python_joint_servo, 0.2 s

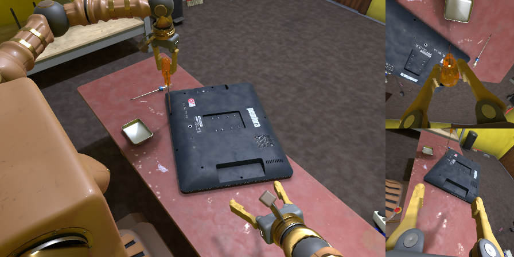R joints 129 42 8 115 58 -36 19, 434 -180 220, 26 84 -47, 96 -25 9, 100. L joints 92 52 91 84 91 92 -124, 524 337 248, 0 0 -100, -40 92 0, 31. Torso joints 73. Camera 111 -383 846, 39 55 -74, 81 -59 -1
right.servo_j([2.253, 0.730, 0.138, 2.007, 1.014, -0.622, 0.323])
right.gripper.move(0.100)
left.servo_j([1.606, 0.901, 1.597, 1.471, 1.580, 1.612, -2.156])
left.gripper.move(0.031)
torso.move(0.073)

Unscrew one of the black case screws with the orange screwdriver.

left.servo_j([1.608, 0.900, 1.594, 1.478, 1.577, 1.612, -2.773])
left.gripper.move(0.022)
